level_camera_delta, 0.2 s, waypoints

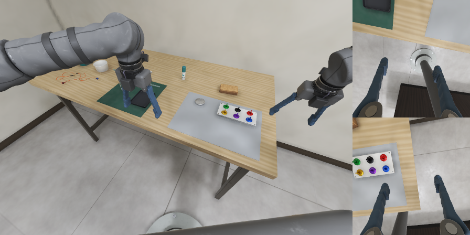R 464 415 374, 7 98 16, 92 0 -39, 124. L -129 373 375, 0 100 0, 92 0 -39, 124. Camera 562, 0 75 66, 100 0 0

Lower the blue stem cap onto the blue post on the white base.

done
